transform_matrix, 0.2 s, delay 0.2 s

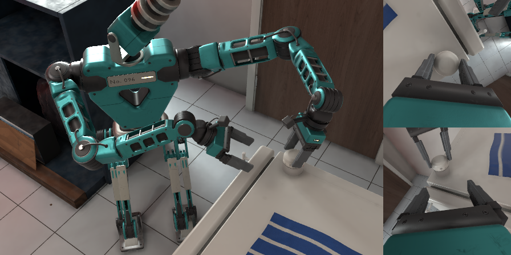R 414 307 73, 24 83 -50, 96 -28 0, 94. L 434 439 62, -1 -31 -95, -100 1 0, 61. Camera 1207 51 966, -72 9 -69, 16 99 -4
right matrix: 0.141 0.960 0.240 0.414 0.480 -0.278 0.832 0.307 0.866 -0.003 -0.500 0.073; gripper: 0.094
left matrix: -0.012 -1.000 -0.005 0.434 -0.950 0.013 -0.312 0.439 0.312 0.001 -0.950 0.062; gripper: 0.061

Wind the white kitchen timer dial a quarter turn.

right matrix: 0.141 0.960 0.241 0.414 0.481 -0.279 0.831 0.308 0.865 -0.001 -0.501 0.074
left matrix: -0.013 -1.000 -0.005 0.434 -0.950 0.013 -0.312 0.438 0.312 0.001 -0.950 0.062; gripper: 0.073
